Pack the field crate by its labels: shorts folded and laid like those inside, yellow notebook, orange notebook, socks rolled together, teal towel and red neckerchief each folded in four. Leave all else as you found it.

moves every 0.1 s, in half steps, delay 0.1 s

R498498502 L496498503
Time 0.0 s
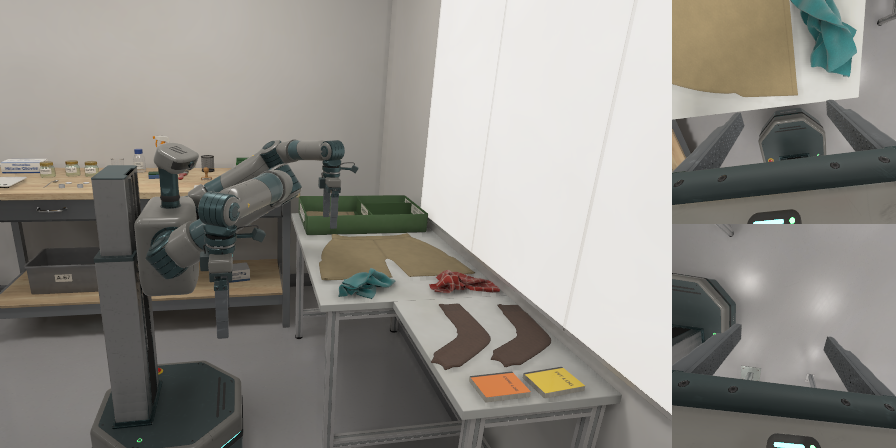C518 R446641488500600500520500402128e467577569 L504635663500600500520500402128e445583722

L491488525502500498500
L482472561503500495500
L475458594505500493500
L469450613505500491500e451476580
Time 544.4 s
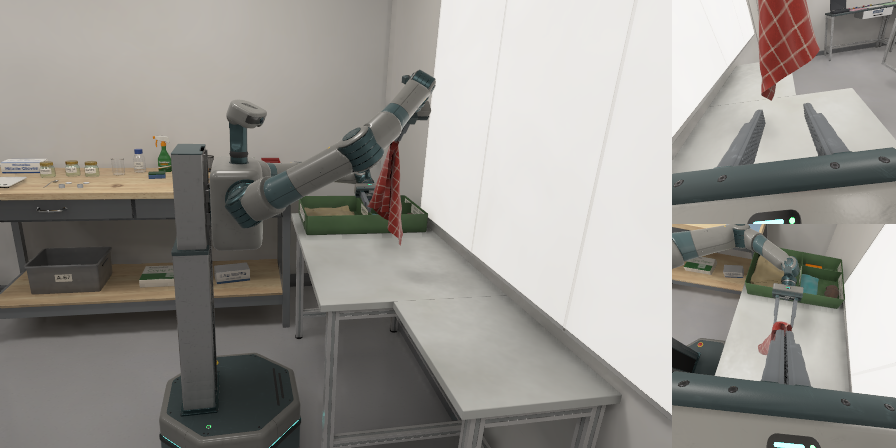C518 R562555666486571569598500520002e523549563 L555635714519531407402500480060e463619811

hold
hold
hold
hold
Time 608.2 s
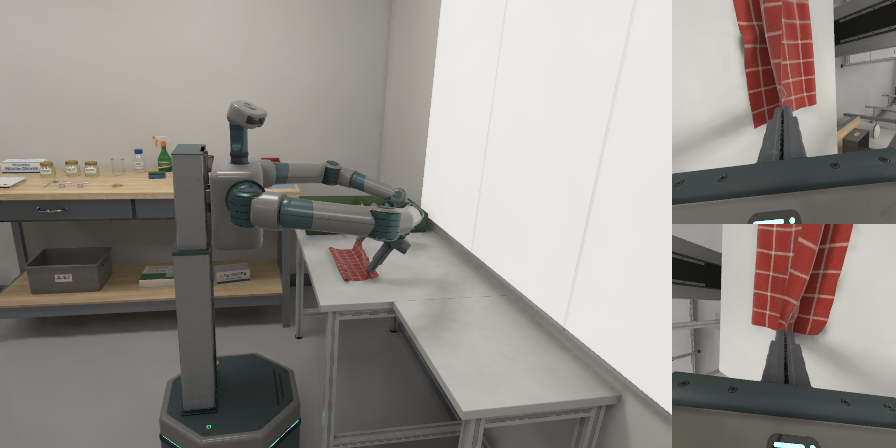C518 R545681658445584496582554517002e544608586 L537680734435573479428432485002e502611777

hold
hold
hold
hold
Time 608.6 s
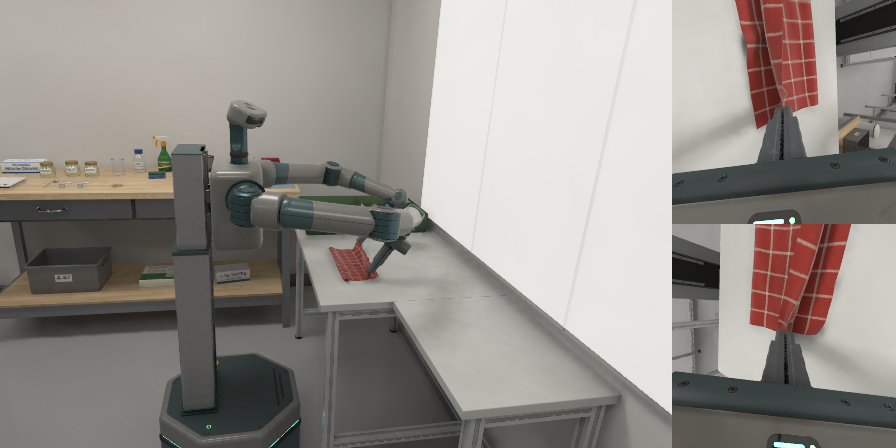C518 R545682658446584496582554517002e545609586 L537680734435573479428432485002e502612777

R498498500
R500498500 L498500498
R506504501500500502500 L502506500
R512510502501500504500 L506514501
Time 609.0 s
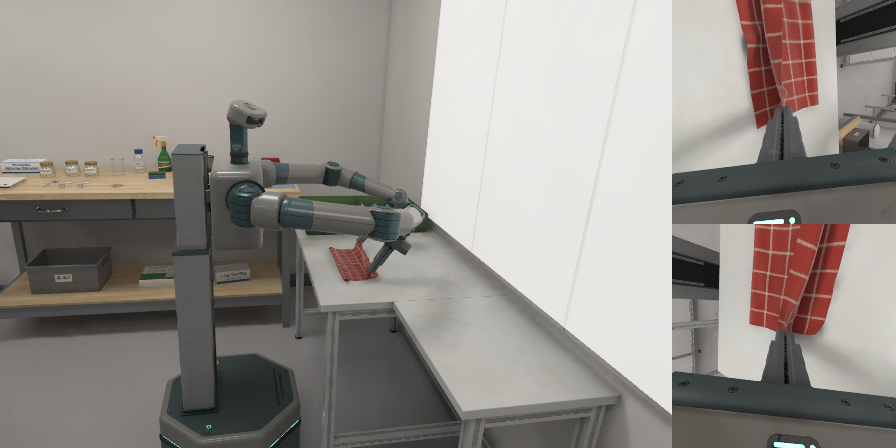C518 R545682658446584496582554517002e545609586 L537680734435573479428432485002e502612777

R519514503499500506500 L510518503
R521516505499500506500 L512520502
R521516505499500506500 L512518502
R519516503499500504500 L510518503
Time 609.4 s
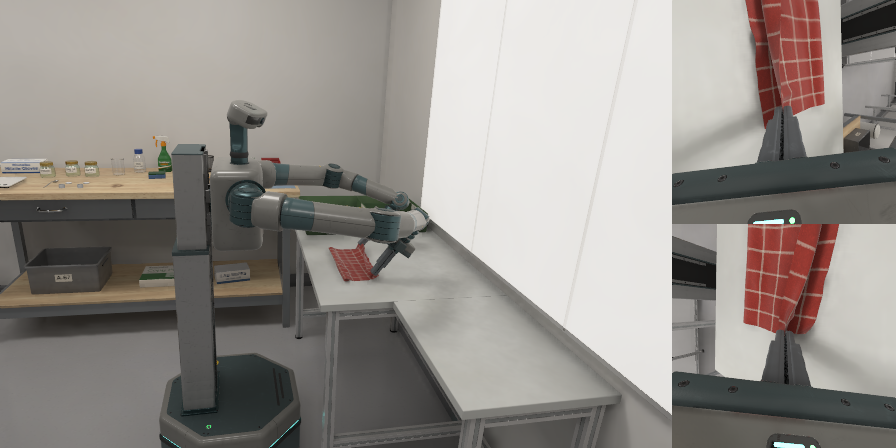C518 R549684659443582495580557517002e545611589 L539684735435573479428432485002e503614775

R512510502 L506512501
hold
hold
hold
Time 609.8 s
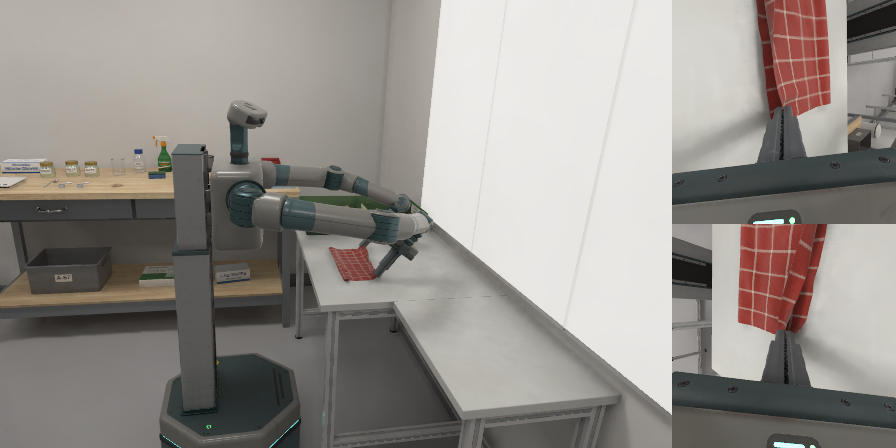C518 R551686659441581495579559516002e545613593 L541686735435573479428432485002e505616772

R498498498500500500514 L496498499500500500514
hold
hold
hold
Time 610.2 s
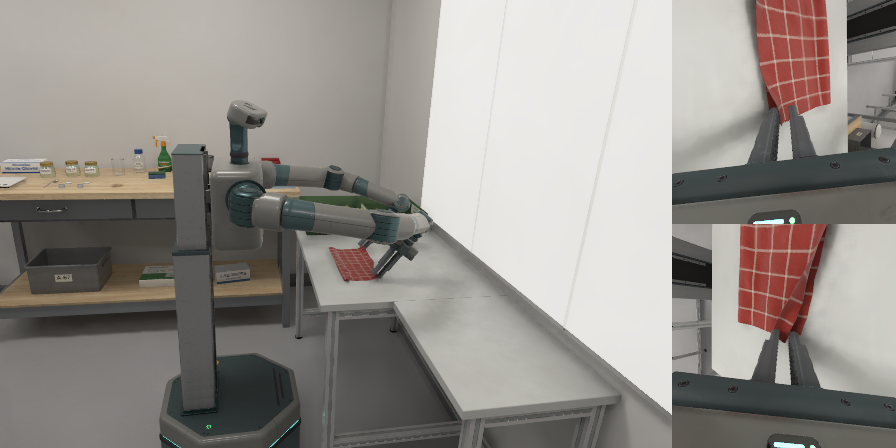C518 R551686659441581495579559516016e545613593 L541686735435573479428432485016e504616772

R500498500 L500496500
R510490503500500498500 L510490501502500498500
R521484505501500496500e501486520 L521484503501500496500e513486478
R529476506 L527480506503500492500
